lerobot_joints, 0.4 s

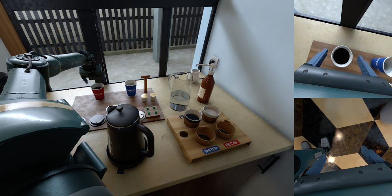R joints 3 36 -87 48 -160 13 -114, 91 -360 488, 0 -1 -100, 2 -100 1, 110. L joints 92 81 -110 48 -92 49 29, 407 801 1004, 28 42 -86, 83 -55 0, 93. Torso joints 478. Base. Head 44 37. Camera 92 60 1421, 58 56 -60, 69 -72 0
{"right_j1.pos": 2.9, "right_j2.pos": 36.4, "right_j3.pos": -86.9, "right_j4.pos": 48.0, "right_j5.pos": -159.5, "right_j6.pos": 13.4, "right_j7.pos": -113.6, "right_grip.pos": 100, "left_j1.pos": 91.9, "left_j2.pos": 80.8, "left_j3.pos": -110.5, "left_j4.pos": 48.1, "left_j5.pos": -91.7, "left_j6.pos": 48.8, "left_j7.pos": 29.3, "left_grip.pos": 85, "t1.pos": 478.4, "forward.pos": 0.0, "left.pos": 0.0, "turn_left.pos": 0.0, "pan.pos": 44.0, "tilt.pos": 36.6}

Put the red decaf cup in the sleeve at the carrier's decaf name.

{"right_j1.pos": 2.9, "right_j2.pos": 36.4, "right_j3.pos": -86.9, "right_j4.pos": 48.0, "right_j5.pos": -159.5, "right_j6.pos": 13.4, "right_j7.pos": -113.7, "right_grip.pos": 100, "left_j1.pos": 85.4, "left_j2.pos": 78.4, "left_j3.pos": -111.2, "left_j4.pos": 44.9, "left_j5.pos": -85.8, "left_j6.pos": 43.3, "left_j7.pos": 27.8, "left_grip.pos": 79, "t1.pos": 478.4, "forward.pos": 0.0, "left.pos": -0.2, "turn_left.pos": 0.0, "pan.pos": 43.9, "tilt.pos": 36.6}
